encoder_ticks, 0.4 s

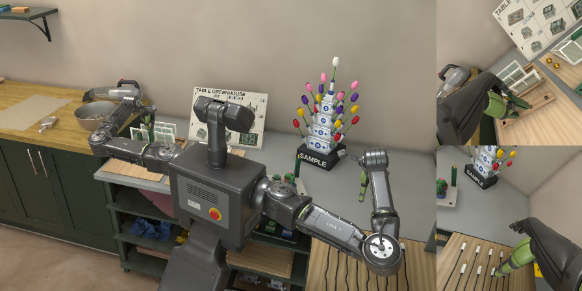R joints 89 105 -61 127 -88 78 -156, 331 -417 255, 0 0 -100, 100 0 0, 96, tips 15 -12 123, 21 106 124, 4 106 125, -13 107 122, -28 104 102. L joints 100 102 -90 88 88 -62 -1, 372 640 171, 1 0 -100, -97 -24 -1, 6, tips 15 -32 124, 16 -61 125, 6 -44 69, -10 -40 60, -21 -40 55. Torso joints 367. Base. Camera -782 -531 1065, 71 47 -53, 54 -84 -1
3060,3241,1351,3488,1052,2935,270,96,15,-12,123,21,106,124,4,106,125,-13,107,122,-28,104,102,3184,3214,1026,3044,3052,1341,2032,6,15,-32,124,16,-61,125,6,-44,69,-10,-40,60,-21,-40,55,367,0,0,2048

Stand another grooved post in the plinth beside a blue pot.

3060,3241,1351,3488,1052,2935,270,96,15,-12,123,21,106,124,4,106,125,-13,107,122,-28,104,102,3210,3145,1153,3050,3034,1183,2066,0,16,-45,120,17,-48,120,6,-44,64,-10,-41,57,-21,-41,52,367,0,0,2048
